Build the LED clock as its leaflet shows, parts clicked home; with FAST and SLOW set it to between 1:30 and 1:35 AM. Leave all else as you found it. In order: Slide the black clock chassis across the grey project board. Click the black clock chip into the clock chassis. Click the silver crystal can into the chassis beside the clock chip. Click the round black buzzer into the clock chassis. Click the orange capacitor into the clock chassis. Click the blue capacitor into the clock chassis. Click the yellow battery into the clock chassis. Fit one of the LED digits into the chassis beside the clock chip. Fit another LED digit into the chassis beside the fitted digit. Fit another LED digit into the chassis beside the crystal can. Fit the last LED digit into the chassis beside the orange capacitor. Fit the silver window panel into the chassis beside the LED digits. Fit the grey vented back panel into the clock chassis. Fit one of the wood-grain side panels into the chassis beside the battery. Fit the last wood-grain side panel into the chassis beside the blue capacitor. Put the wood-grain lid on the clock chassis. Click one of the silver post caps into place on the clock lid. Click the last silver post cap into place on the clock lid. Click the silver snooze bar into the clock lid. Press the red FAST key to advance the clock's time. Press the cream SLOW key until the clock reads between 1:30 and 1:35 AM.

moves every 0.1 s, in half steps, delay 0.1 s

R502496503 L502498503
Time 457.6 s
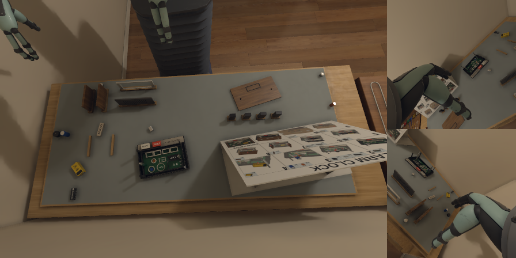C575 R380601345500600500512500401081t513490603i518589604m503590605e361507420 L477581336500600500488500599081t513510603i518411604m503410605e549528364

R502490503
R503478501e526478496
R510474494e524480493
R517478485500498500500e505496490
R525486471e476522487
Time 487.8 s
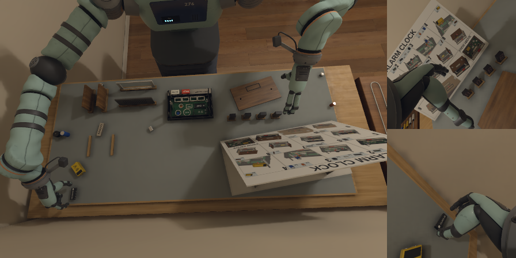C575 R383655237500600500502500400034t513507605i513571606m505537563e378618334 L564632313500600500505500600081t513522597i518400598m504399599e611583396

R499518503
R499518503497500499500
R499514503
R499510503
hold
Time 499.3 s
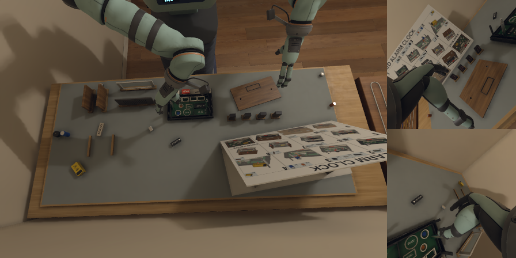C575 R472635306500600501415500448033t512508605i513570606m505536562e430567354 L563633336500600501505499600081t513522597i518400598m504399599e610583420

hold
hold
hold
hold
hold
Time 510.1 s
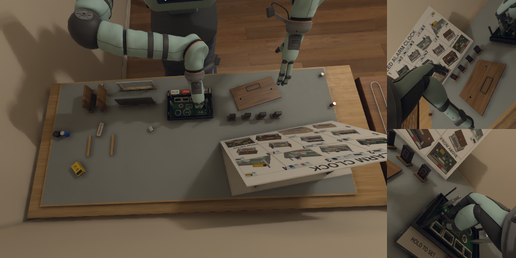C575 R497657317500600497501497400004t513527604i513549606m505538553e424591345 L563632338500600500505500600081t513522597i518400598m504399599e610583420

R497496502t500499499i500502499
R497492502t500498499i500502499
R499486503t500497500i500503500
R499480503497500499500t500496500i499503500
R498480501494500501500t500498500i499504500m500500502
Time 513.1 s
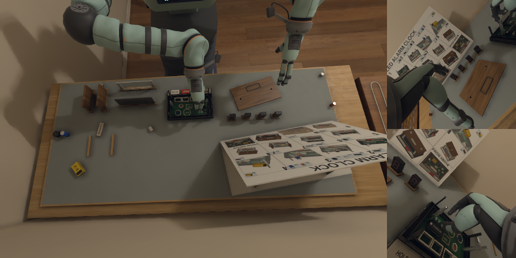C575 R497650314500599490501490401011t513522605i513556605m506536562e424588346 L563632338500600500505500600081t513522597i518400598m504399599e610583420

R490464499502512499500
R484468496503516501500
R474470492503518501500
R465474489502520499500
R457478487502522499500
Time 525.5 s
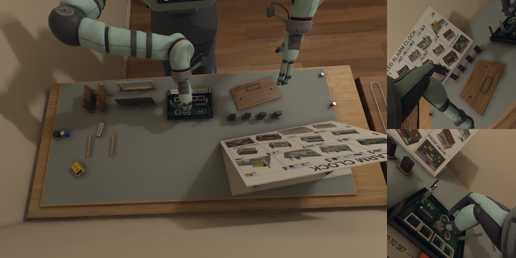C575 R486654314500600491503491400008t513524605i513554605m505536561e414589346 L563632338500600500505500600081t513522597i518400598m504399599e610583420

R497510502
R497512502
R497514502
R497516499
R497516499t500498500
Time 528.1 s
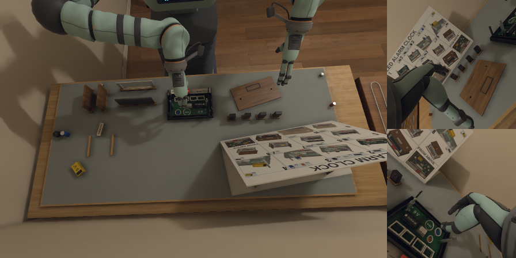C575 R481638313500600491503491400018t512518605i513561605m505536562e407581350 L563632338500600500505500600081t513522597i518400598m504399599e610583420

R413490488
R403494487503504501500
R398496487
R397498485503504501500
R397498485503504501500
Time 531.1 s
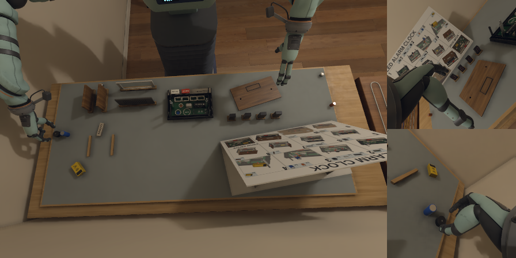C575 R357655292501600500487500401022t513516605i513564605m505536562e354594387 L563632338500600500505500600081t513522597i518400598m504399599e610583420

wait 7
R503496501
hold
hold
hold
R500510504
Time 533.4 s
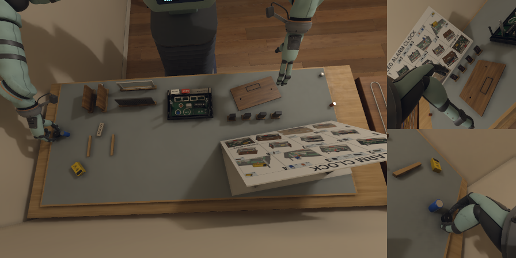C575 R357661292500600500486500401014t513522605i513560605m505536562e354595386 L563632338500600500505500600081t513522597i518400598m504399599e610583420

Rt500505500i500495500
Rt500502499i500498499
Rt501506498i501494498m500500499
Rt501510497i501490498m501500497
Rt501511497i501489498
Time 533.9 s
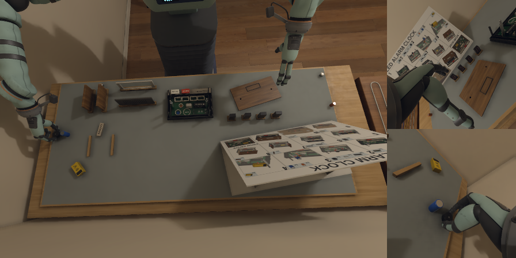C575 R357661292500600500486500401009t513525605i513557605m505537561e354595386 L563632338500600500505500600081t513522597i518400598m504399599e610583420

Rt501511497m500500497
Rm500500497
Ri502489497
Rm500500497
hold
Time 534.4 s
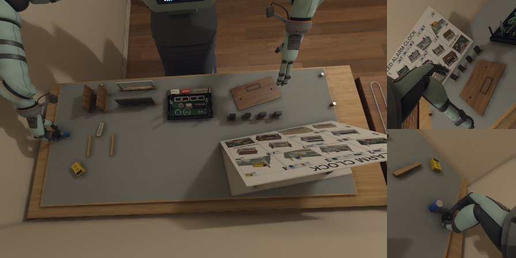C575 R357661292500600500486500401009t513525604i513556605m506537557e354595386 L563632338500600500505500600081t513522597i518400598m504399599e610583420

hold
R501484502500498500500m500500498
R502472503500496500500
R507460503500494500500
R514448503500490500500m500501499
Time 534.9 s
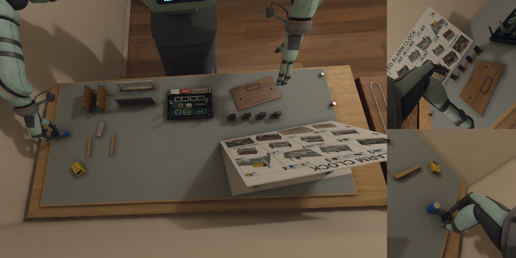C575 R358657292500600500488500401009t513525605i513556605m505537554e354595387 L563632338500600500505500600081t513522597i518400598m504399599e610583420

R522448505500486500500
R530452507500486500500
R540456508500486500500
R550458509499484498500e504482500
R560462510499482498500e505484497
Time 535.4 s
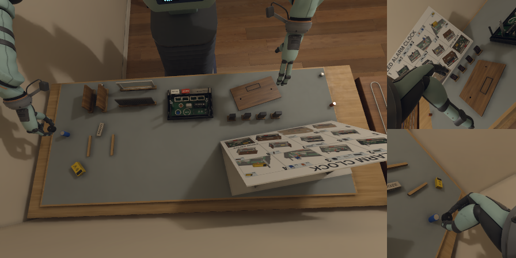C575 R366645293499600500501500400009t513525605i513556605m505538553e354591389 L563632338500600500505500600081t513522597i518400598m504399599e610583420

R571466513500480500500
R582472516502478499500
R591476515502478499500
R596482516500476500500
R600486519500474500500
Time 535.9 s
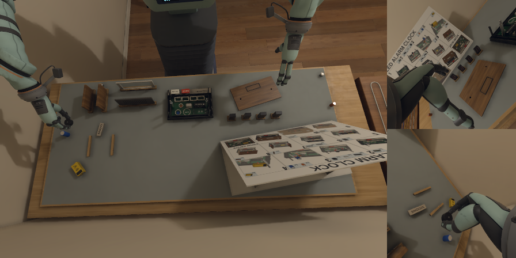C575 R388637297499600500521500402009t513525605i513556605m505538553e355588389 L563632338500600500505500600081t513522597i518400598m504399599e610583420

R603488519501474497500
R604492516501474497500
R605496518500474500500e524498459
R605496518500474500500e528496457
R605496518501474497500e534500451
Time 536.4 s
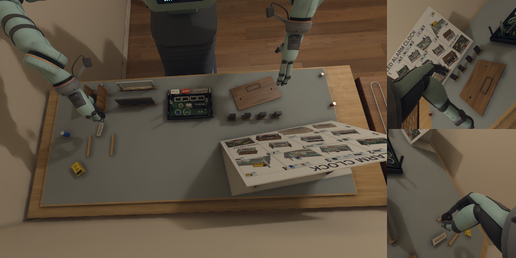C575 R417636301499600500545500410009t513525605i513556605m505538553e359588381 L563632338500600500505500600081t513522597i518400598m504399599e610583420

R605496518501474497500e537502449
R605496518499474498500e542502449
R605498518499474498500e546502449
R603498519500472500500
R603496519500472500500
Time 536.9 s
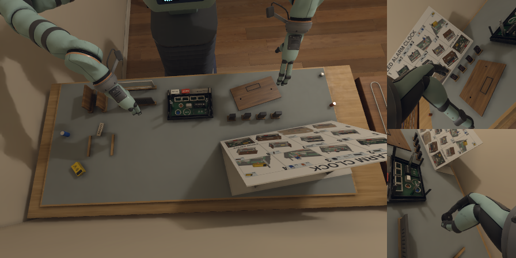C575 R446636306500600500566500425009t513525605i513556605m505538553e370587368 L563632338500600500505500600081t513522597i518400598m504399599e610583420

R605498518499474498500
R602500518499476498500
R592504517499476498500
R581510514499478498500
R566520512499482498500
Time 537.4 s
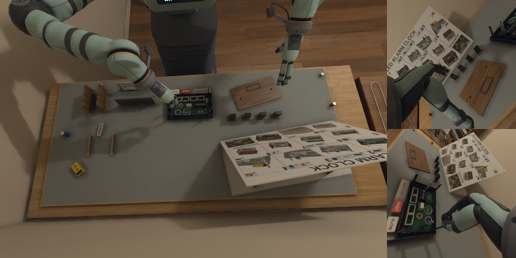C575 R474637310499600500582500443009t513525605i513556605m505538553e386589355 L563633338500600500505500600081t513522597i518400598m504399599e610583420

R548528510499486498500
R527538507499488498500e524524485
R512548504499492498500
R502550503500496500500
R498550504
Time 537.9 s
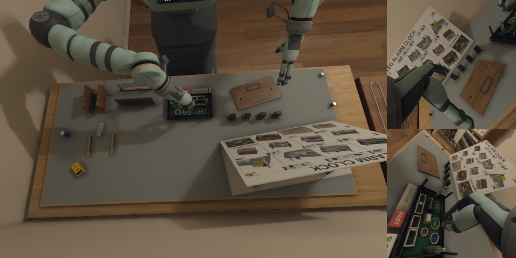C575 R484648312500600500588500453009t513525605i513556605m505538553e395595349 L563632338500600500505500600081t513522597i518400598m504399599e610583420

R497536502
R498522501499500498500
R499510503
hold
hold
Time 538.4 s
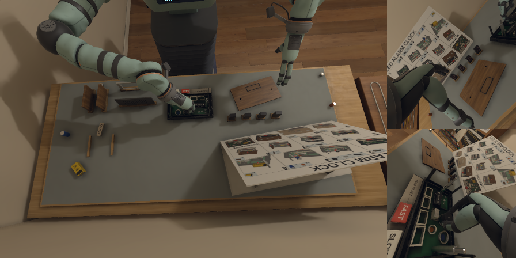C575 R484656312500600500588500453009t513525605i513556605m505538553e395600348 L563632338500600500505500600081t513522597i518400598m504399599e610583420

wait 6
R497498502
hold
R497496502
hold
hold
R497500502
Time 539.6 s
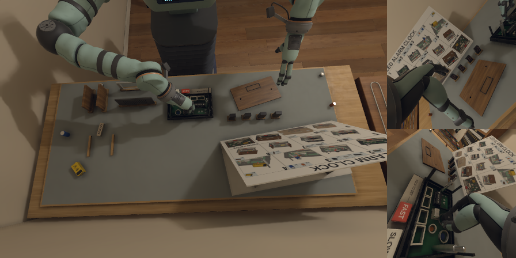C575 R484656312500600500588500453009t513525605i513556605m505538553e395600349 L563632338500600500505500600081t513522597i518400598m504399599e610583420

R496502500499500498500
R498502501
R499504503
R498506504
R497504502
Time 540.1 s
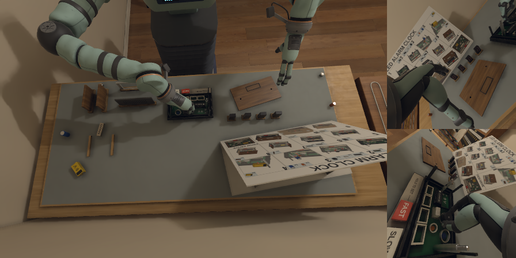C575 R484657311501600499588499453009t513525605i513556605m505538553e395601349 L563632338500600500505500600081t513522597i518400598m504399599e610583420

R498500501
hold
Rt503511497i501489497m500500499
hold
hold
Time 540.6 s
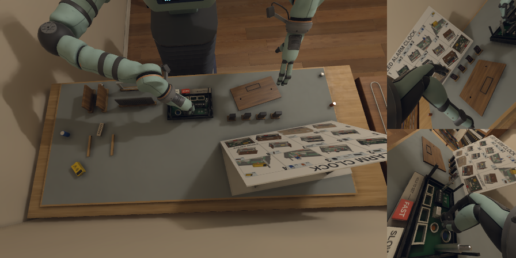C575 R484658311501600499588499453009t514525605i513556605m505538553e395602349 L563632338500600500505500600081t513522597i518400598m504399599e610583420

Rt500506499i500495499
Rt499500500i501500500m500500501
Rt499499500i501501500
Rt499499500i500502500
Rt500498500i500502500
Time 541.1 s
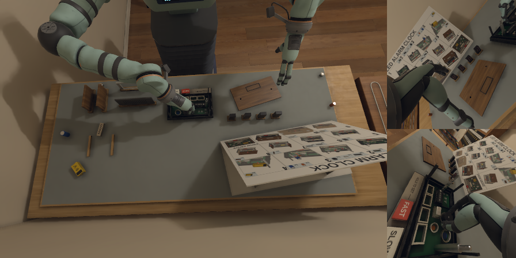C575 R484658311501600499588499453012t514523605i513558606m505538553e395602349 L563632338500600500505500600081t513522597i518400598m504399599e610583420

Rt500497500i500503500
Rt500496500i500504500
hold
Ri500504500
hold
hold
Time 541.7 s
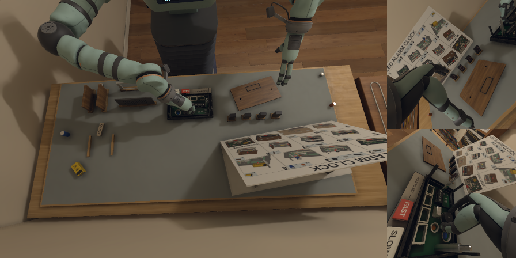C575 R484658312501600499588499453018t513519605i514561605m505538553e395602349 L563632338500600500505500600081t513522597i518400598m504399599e610583420

hold
R498494501
R498486501i499503500
R498480501498500497500
R498476504496500493500
R506478499497500490500t500499500i500498500m500499503
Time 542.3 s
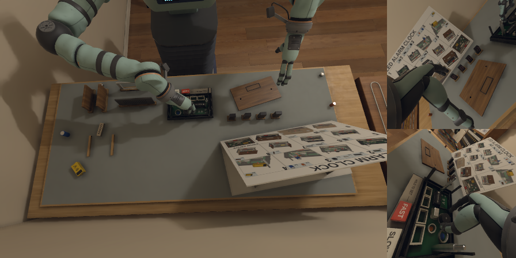C575 R484655311503600498588497453019t513519605i513564605m505538553e394601349 L563633338500600500505500600081t513522597i518400598m504399599e610583420

R525488487495500489500i500497500m500500505
R529498487495500491500m500500505
R515504493497500495500m500500505
R503508501m500499504
R498508501
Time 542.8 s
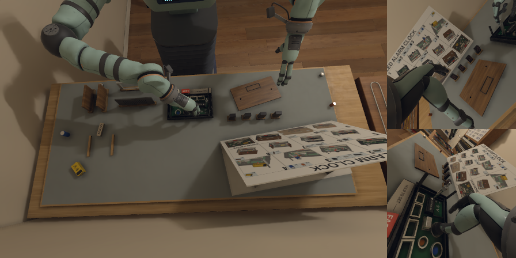C575 R489654309509599495588490453018t513518605i513561605m505537560e396603348 L563633338500600500505500600081t513522597i518400598m504399599e610583420

R497510502
R497516502t500499500
R498518501t499499500
Rt499497500
R497518499
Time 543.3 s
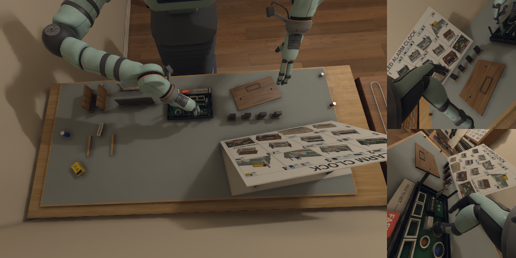C575 R489655309509599495588489453016t513520604i513561605m505536562e396604348 L563632338500600500505500600081t513522597i518400598m504399599e610583420

hold
R500510500t500497501
R500500500t500496502
R498490501
R497480502
R498470504t499498500
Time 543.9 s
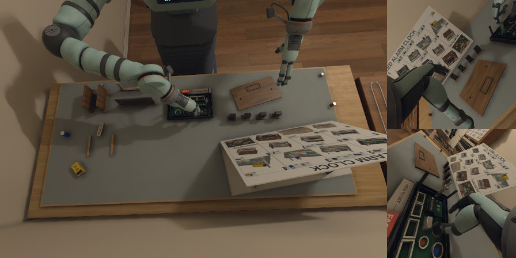C575 R489655309509599496588490453019t513518605i513561605m505536562e396604348 L563633338500600500505500600081t513522597i518400598m504399599e610583420

R498470504t500501500
R498478504
hold
Rt500501499m500500501
hold
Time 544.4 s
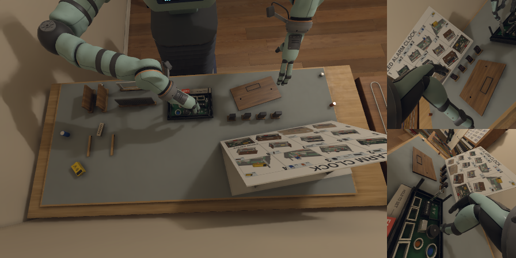C575 R489649309510599495588489453019t513517605i513561605m505536562e396601348 L563632338500600500505500600081t513522597i518400598m504399599e610583420

hold
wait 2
Lt500499501i499501501m500506501
Lt501496503i498505504m499530500
Lt501492505i496508505m500555484
Lt501491505i496510505m502553466
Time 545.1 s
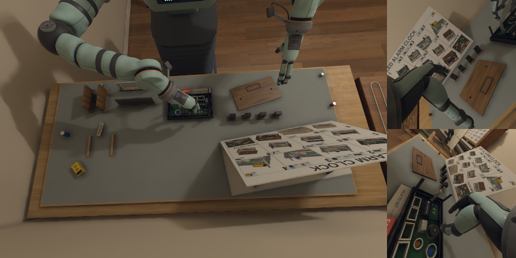C575 R489649309510599495588489453018t513518604i513561605m505536562e396601348 L563632338500600500505500600081t513521598i517401599m503410600e610583420

Lt500492504
Lt499495502m502511479
hold
Lm500501495
R498494501 L498494501t500497501i500507502
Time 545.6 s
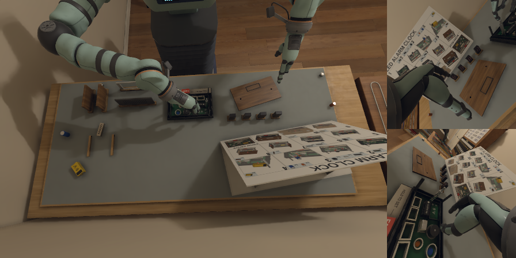C575 R489649309510599495588489453018t513518604i513561605m505536562e396601348 L563632338500600500505500600061t513511603i513411604m506463564e610583420

R497480502500502500500 L499484503t500492501i500513501
R495466503500506500500 L503472501500502500500t500489501i500515501
R493458504500508500500 L516470495500504500500t500488500i500512500
R488458507501510502500e497466507 L530474491500506500500t500489500i500511500
R479458508501514502500 L547482485500510500500t500489500i500512500
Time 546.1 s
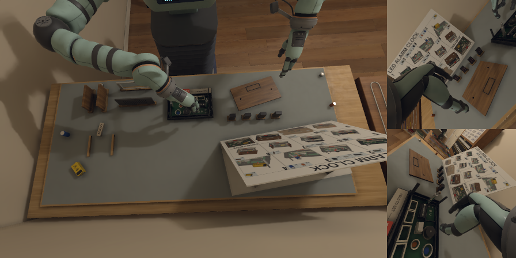C575 R488644309509599495586489450018t513518604i513561605m505536562e395597349 L565628337500600500507500600041t513499605i513427605m505463562e609582421

R470460509501514502500 L562490479500512500500t500488500i500512500
R461462512501514502500 L577494472500514500500t500490500i500505500
R453466515501516502500 L588496468499514498500t500490500i500504500
R447470516501516502500 L591498468499514498500t500498500i500506499
R439476519501518502500 L586498471499514498500t501486497i502519495m500500498
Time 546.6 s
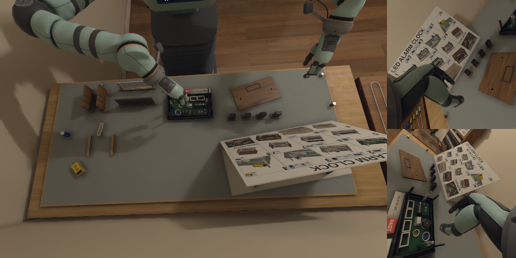C575 R479634311507600495578491438018t513518604i513561605m505536562e388588354 L584626330500600501518500598019t513483605i513440606m505463562e609582423

R434480519501520502500 L573500474499514498500t500497500i500501500m500500501
R428482520502520503500 L562502479499512498500t500490498i500506499m500500499
R419486524504522502500 L554506481499510498500t499503501i499491502m500500501
R409490527504526502500 L552510482499508498500
R402492527504528502500 L547514485499508498500
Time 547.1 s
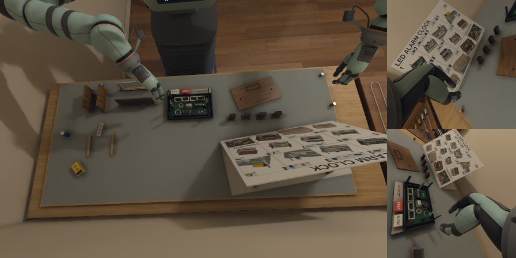C575 R460629316505600494565493424018t513518604i513561605m505536562e374583365 L604627322499600500531500595005t513474604i513449604m505463561e610585417

R400494528504528502500 L541520487499508498500
R398498529505528504500 L537524487499508498500
R396500528505528504500 L535528488499508498500
R396498528504530502500 L529532490499508498500
R398498529504530502500 L524536493499506498500
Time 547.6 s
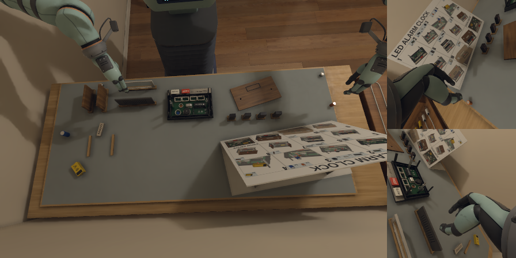C575 R433628324502600496542496410018t513518604i513561605m505536562e358582386 L616634318500600500538500592013t512479605i513443605m505463562e611590410

R404500528505528501500 L518538496499506498500
R411502524505524501500 L512542497500508500500
R427508519504520502500 L508546498500508500500
R445514517504516502500 L504544500499506498500
R467516511501512502500 L503534501499504498500
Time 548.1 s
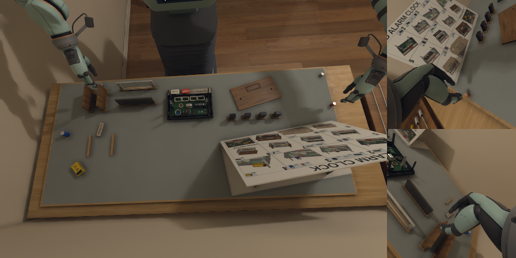C575 R408629330501600499519499402018t513518604i513561605m505536562e351584407 L621646316499600500545500589013t512479605i513443605m505463562e611596404

R484514505501508502500 L498522501500502500500
R492508502e500502493 L498510501e497500490
R497502502e500504496 Le498496492
hold
hold
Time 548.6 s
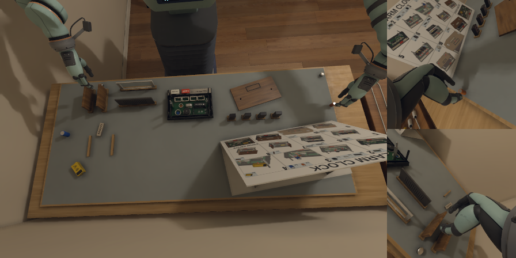C575 R403632332500600500513500401018t513518604i513561605m505536562e350584410 L622653316500600500547500588013t512479605i513443605m505463562e610598403

hold
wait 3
L498496504
hold
hold
hold
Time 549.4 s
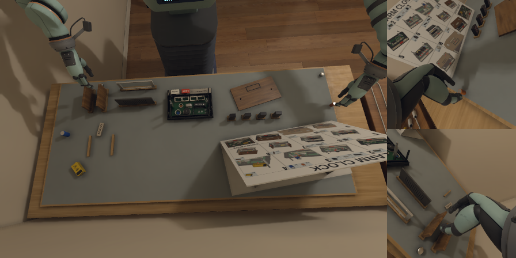C575 R403632332500600500513500401018t513518604i513561605m505536562e350585410 L621653316500600500547500588013t512479605i513443605m505463562e611598403

L499506498
L499516498
L500520500
L500520500
L500516500
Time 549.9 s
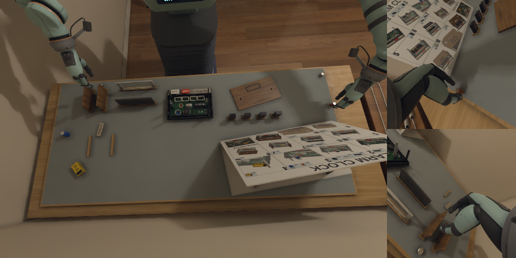C575 R403632332500600500513500401018t513518604i513561605m505536562e350585410 L621657315500600500547500588013t512479605i513443605m505463562e610599402

L499510503
L498504504
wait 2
Lt500496500i499502500
Lt500494500i500504500
Li500504500
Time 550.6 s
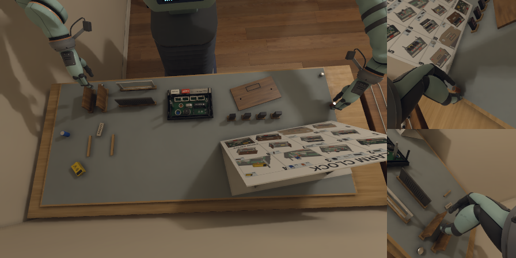C575 R403632332500600500513500401018t513518604i513561605m505536562e350585410 L621659315500600500547500588012t513478605i513443605m505463562e611600402

Lt500495500i500505500
Lt500495500i500505500
Lt500495500i500505500
Lt500499500
Lt501496498i501504498
